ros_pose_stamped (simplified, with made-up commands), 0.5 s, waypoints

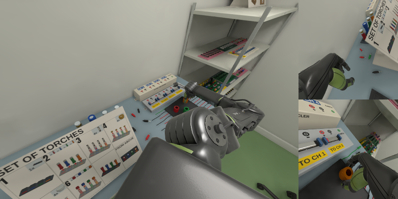R 130 -747 25, 0 1 -100, 2 -100 -1, 44, tips 15 17 124, 24 76 125, 6 76 126, -10 40 66, -22 39 60. L 556 193 232, 0 0 -100, -50 87 0, 13, tips 15 -27 124, 15 -66 125, 7 -44 74, -10 -40 66, -21 -39 60. Base. Head -59 44. Camera 63 -72 622, 37 -62 -70, -86 -51 0
right_pose: {position: {x: 0.1300, y: -0.7474, z: 0.0253}, orientation: {x: -1.000, y: -0.012, z: -0.001, w: 0.006}}
right_gripper: {position: 0.0442}
right_thumb: {thumb_x: 0.0148, thumb_y: 0.0170, thumb_z: 0.1242}
right_index: {index_x: 0.0237, index_y: 0.0764, index_z: 0.1252}
right_middle: {middle_x: 0.0064, middle_y: 0.0760, middle_z: 0.1256}
right_ring: {ring_x: -0.0098, ring_y: 0.0404, ring_z: 0.0657}
right_little: {little_x: -0.0217, little_y: 0.0391, little_z: 0.0596}
left_pose: {position: {x: 0.5562, y: 0.1934, z: 0.2319}, orientation: {x: -0.259, y: 0.966, z: 0.000, w: 0.000}}
left_gripper: {position: 0.0128}
left_thumb: {thumb_x: 0.0151, thumb_y: -0.0271, thumb_z: 0.1244}
left_index: {index_x: 0.0152, index_y: -0.0662, index_z: 0.1255}
left_middle: {middle_x: 0.0066, middle_y: -0.0436, middle_z: 0.0743}
left_ring: {ring_x: -0.0099, ring_y: -0.0398, ring_z: 0.0657}
left_little: {little_x: -0.0212, little_y: -0.0391, little_z: 0.0597}
base: {forward: 0.0000, left: 0.0000, turn_left: 0.000}
head: {pan: -1.031, tilt: 0.769}

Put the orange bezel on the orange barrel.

right_pose: {position: {x: 0.1283, y: -0.7476, z: 0.0260}, orientation: {x: -1.000, y: -0.012, z: -0.001, w: 0.005}}
right_thumb: {thumb_x: 0.0143, thumb_y: 0.0164, thumb_z: 0.1244}
right_index: {index_x: 0.0237, index_y: 0.0763, index_z: 0.1252}
right_ring: {ring_x: -0.0098, ring_y: 0.0405, ring_z: 0.0655}
right_little: {little_x: -0.0213, little_y: 0.0391, little_z: 0.0590}
left_pose: {position: {x: 0.5562, y: 0.1938, z: 0.2320}, orientation: {x: -0.259, y: 0.966, z: -0.001, w: 0.000}}
left_gripper: {position: 0.0125}
left_thumb: {thumb_x: 0.0155, thumb_y: -0.0273, thumb_z: 0.1244}
left_index: {index_x: 0.0147, index_y: -0.0657, index_z: 0.1253}
left_middle: {middle_x: 0.0065, middle_y: -0.0437, middle_z: 0.0743}
left_ring: {ring_x: -0.0100, ring_y: -0.0399, ring_z: 0.0657}
left_little: {little_x: -0.0209, little_y: -0.0390, little_z: 0.0597}
head: {pan: -1.029, tilt: 0.769}
